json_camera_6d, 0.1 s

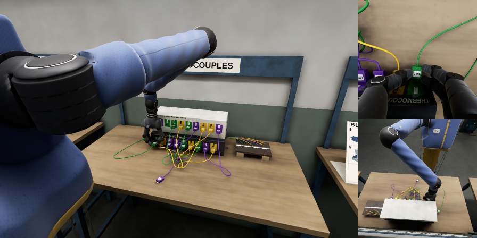R -157 146 1259, 1 91 42, -96 -12 27, 19, tips 0 -22 176, 15 19 178, -15 19 177. Base. Camera 667, -2 -92 -38
{"arm": {"position": [-0.157, 0.146, 1.259], "rotation": [-0.292, 0.404, -0.867, -0.957, -0.116, 0.267], "gripper": 0.019, "thumb": [0.000, -0.022, 0.176], "index": [0.015, 0.019, 0.178], "middle": [-0.015, 0.019, 0.177]}, "base": [0.000, 0.000, 0.000]}

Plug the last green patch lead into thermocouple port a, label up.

{"arm": {"position": [-0.155, 0.145, 1.262], "rotation": [-0.291, 0.405, -0.867, -0.957, -0.117, 0.267], "gripper": 0.003, "thumb": [0.000, 0.002, 0.165], "index": [0.015, 0.000, 0.170], "middle": [-0.015, 0.000, 0.170]}, "base": [0.000, 0.000, 0.000]}
